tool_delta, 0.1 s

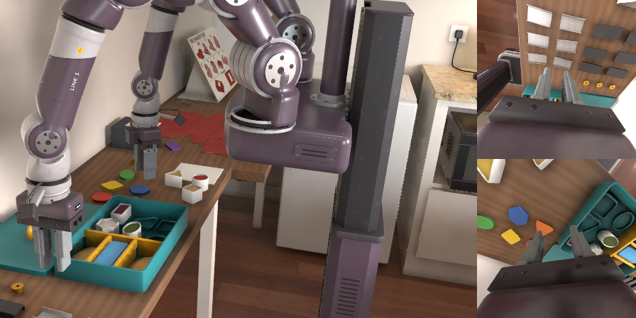R -202 557 1304, 0 100 -1, 50 -1 -86, 51. L -279 522 812, 1 100 0, -98 1 21, 24. Base. Camera 669, 2 37 93, 100 -6 0

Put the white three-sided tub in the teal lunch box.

R555458502501501489500 L500500500500500500500 B500500500
